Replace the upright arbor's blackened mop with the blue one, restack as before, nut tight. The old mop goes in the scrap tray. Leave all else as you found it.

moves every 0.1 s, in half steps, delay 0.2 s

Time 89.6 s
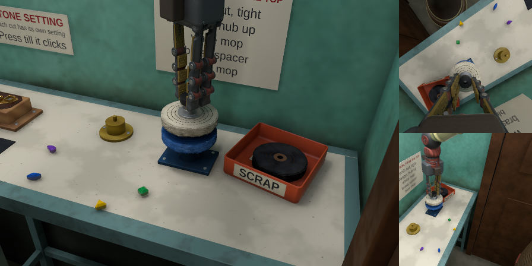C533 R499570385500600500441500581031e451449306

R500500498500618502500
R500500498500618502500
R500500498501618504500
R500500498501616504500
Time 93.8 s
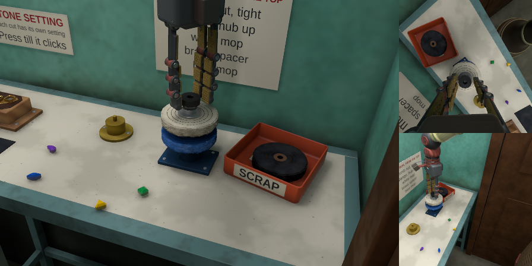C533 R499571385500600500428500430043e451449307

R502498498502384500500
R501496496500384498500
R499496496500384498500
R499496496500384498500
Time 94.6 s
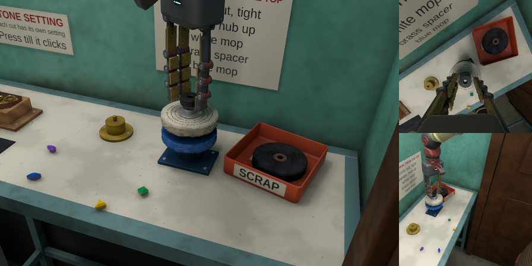C533 R499571385500600500574500433043e451449307

R500496498502384498500
R499494496502384498500
R499496496500384500500
R499498496500384500500
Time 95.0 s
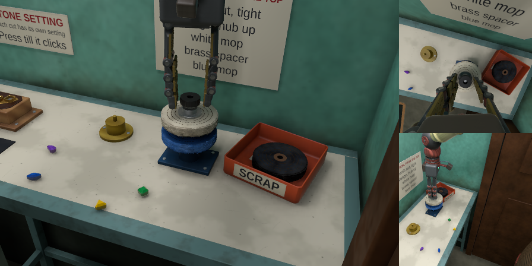C533 R499571385500600500600500508043e451449306

R502498498500384498500
R502496498502384498500
R500494498502384498500
R500496498500384500500
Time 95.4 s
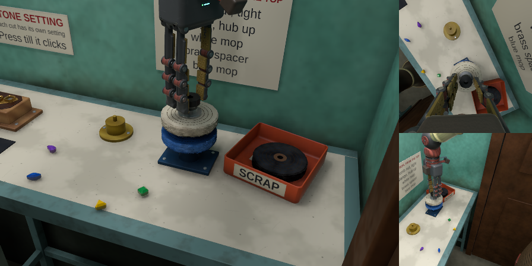C533 R499571385500600500563500578043e451449307

R500496498500384498500
R502498498500384498500
R500496498502388500479
R499496496500410500500
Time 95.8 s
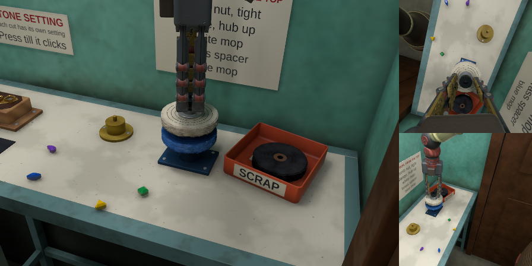C533 R499571385500600500487500599043e451449307

R499496496500438500500
R499496496500468500500
hold
R502496498
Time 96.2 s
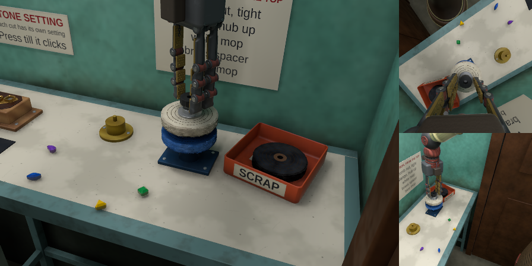C533 R499571385500600500430500572043e451449307

R502496498502500500500
hold
hold
hold
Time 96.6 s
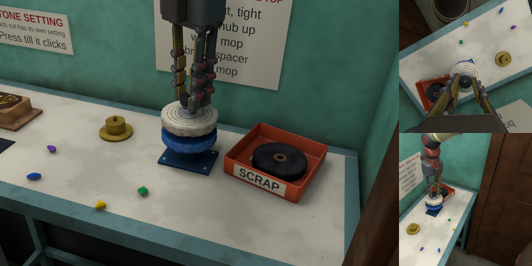C533 R499571385500600500426500568032e451449307

R502496498500546500500
R502496498500590500500
R502496498500616502500
R502496498500618502500
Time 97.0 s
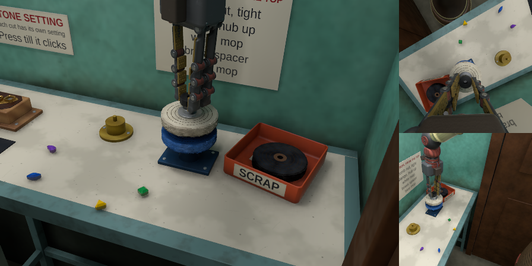C533 R499571385500600500433500575031e451449307

R502496498500618502500
R501496496500618502500
R501496496500618502500
R501496496500618502500
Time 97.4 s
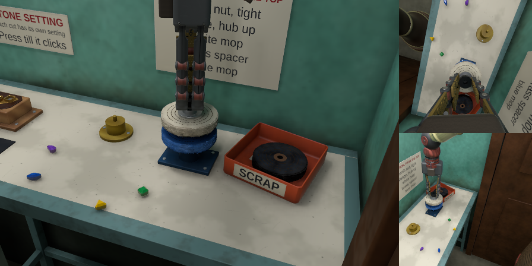C533 R499571385500600500508500600031e451449307

R501496496500618502500
R501496496500618502500
R501496496500618502500
R499496496500618502500
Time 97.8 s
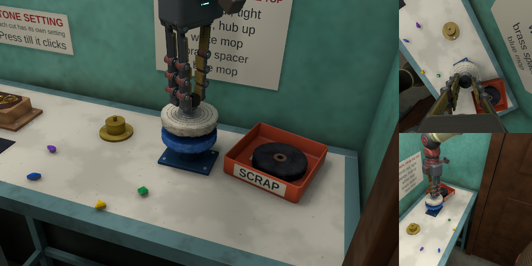C533 R499571385500600500578500563031e451449307

R499496496500618502500
R499496496500616502500
R499496496501616504500
R499496496503616504500
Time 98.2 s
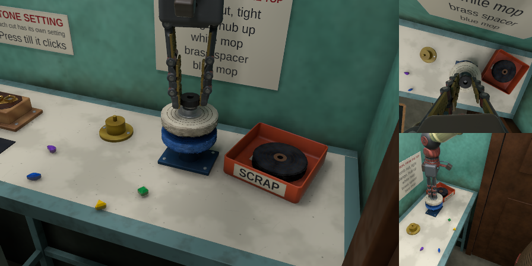C533 R500571385501600500599499485031e451449307

R499496496503616504500
R499496496503616504500
R499496496503618504500
R499496496503618504500
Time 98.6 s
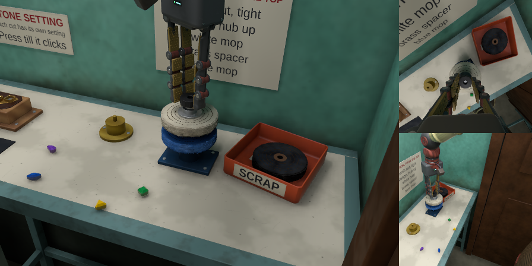C533 R500571385501600499558499418031e451449307

R499496496502616502500
R500496498502616502500
R500496498502616502500
R500496498502616502500
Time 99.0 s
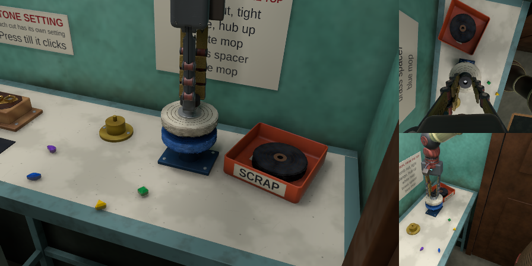C533 R500571385500600499479499402031e451450307

R500496498502616500500
R500496498502616500500
R500496498502616500500
R500496498502612500512
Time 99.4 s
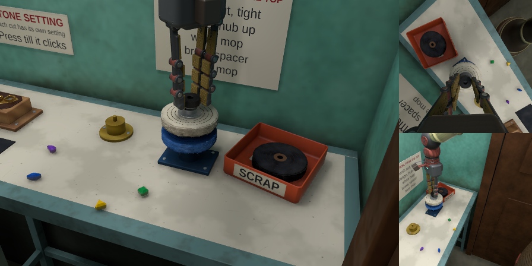C533 R499571385500600499415499448031e451450307

R500496498502590500500
R502496498502562500500
R502496498502532500500
Re508504513
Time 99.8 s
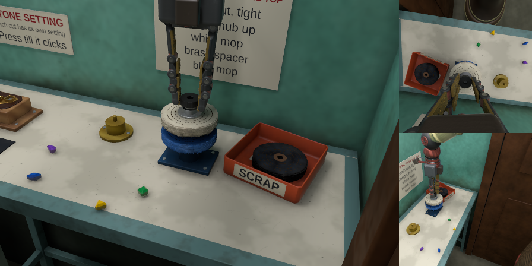C533 R499571385500600499402500520031e451450307

hold
R499498496500500500500
hold
hold
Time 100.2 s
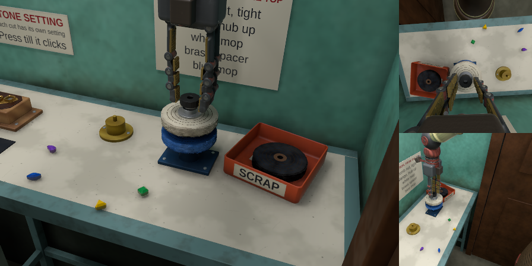C533 R500571385500600500406500534043e451449307

hold
hold
R499496496500454500500
R500496498500410500500
R502496498502386500500
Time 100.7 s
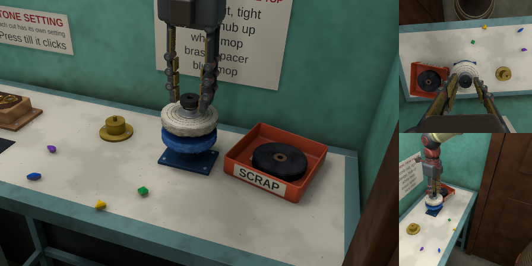C533 R499571385500600500405500532043e451449307

R502496498502384500500
R501496496500382498500
R499496496500384498500
R499498496500384498500
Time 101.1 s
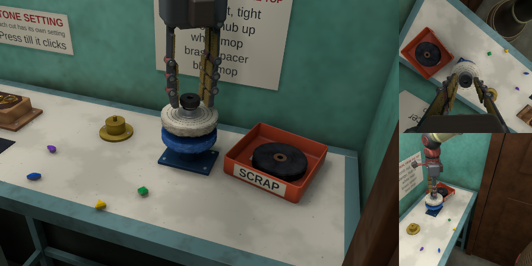C533 R500571385500600500410500456043e451449307

R499498496500384500500
R499496496500384500500
R501496496502384500500
R502496498502384500500
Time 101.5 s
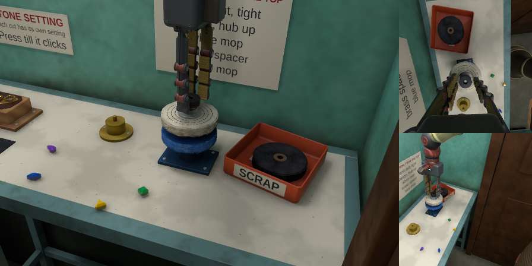C533 R499571385500600500471500404043e451449307

R499496496500384498500
R500496498500384498500
R499496496500384498500
R501498496500384500500
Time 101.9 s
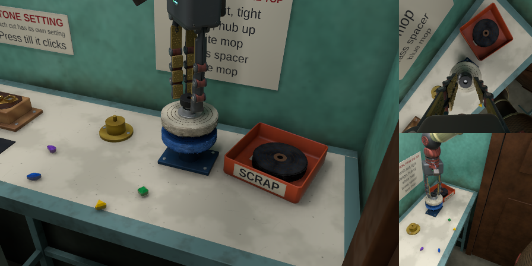C533 R499571385500600500550500413043e451449307

R501496496500384500500
R502496498502384500500
R500496498502384498500
R499498496502382498500
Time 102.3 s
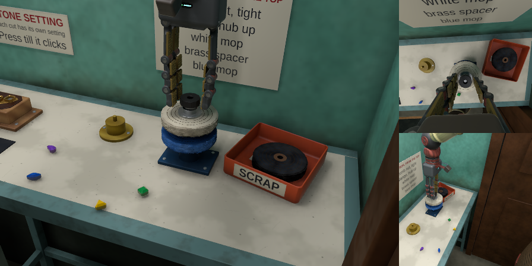C533 R499571385499600500597500477043e452449307

R499496496500382498500
R502496498500384498500
R500496498500384500500
R500498498502384500500
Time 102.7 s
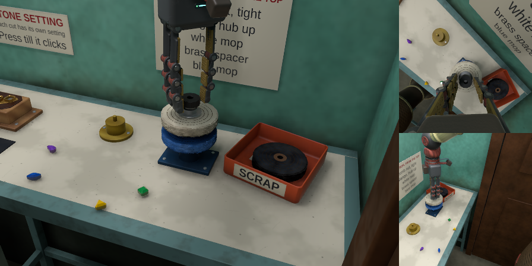C533 R499571385500600500583500556043e451449307

R500496498502384500500
R501496496502384498500
R499496496500384498500
R499496496500384498500
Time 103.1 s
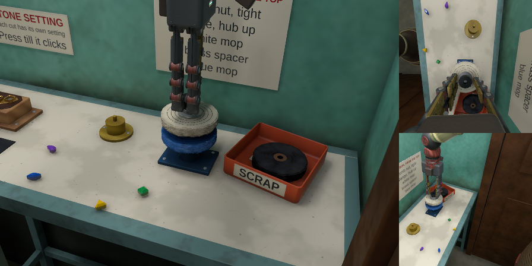C533 R499571385500600500517500599043e451449307

R500496498500388500479
R502496498502410500500
R502496498502438500500
R499496496502468500500
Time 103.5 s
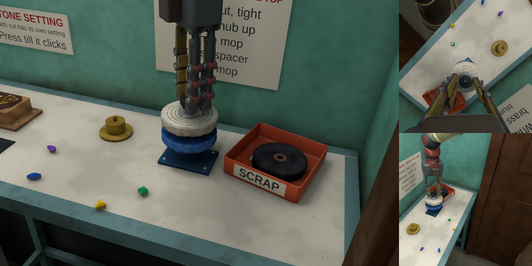C533 R499571385500600500441500581043e451449307

R499496496
hold
hold
hold
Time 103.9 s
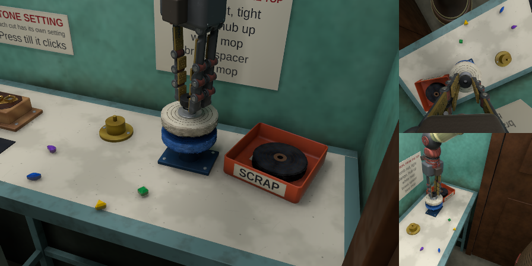C533 R499571385500600501426499567032e451449306

hold
R500496498500546500500
R500496498498592500500
R500496498498614502500
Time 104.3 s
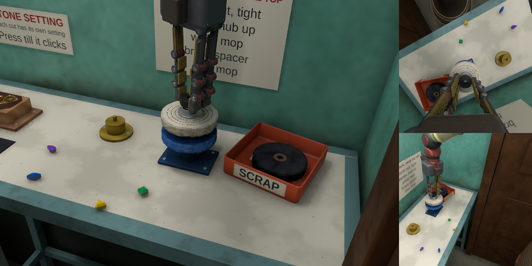C533 R499571385500600501428499569031e451449306

R502496498498616502500
R502496498498616502500
R501496496500616502500
R499496496500616502500
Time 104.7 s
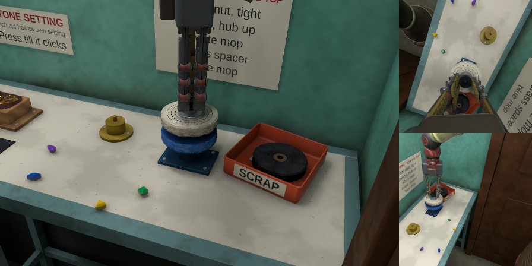C533 R499571385500600500498500600031e451449307

R500496498500618502500
R499496496501618504500
R501496496501616504500
R501496496501616504500
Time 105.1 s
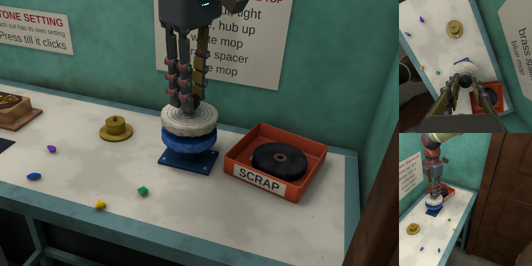C533 R499571385501600500572499570031e451449307

R501496496501616504500
R499496496501616504500
R499496496501616504500
R499496496501618504500
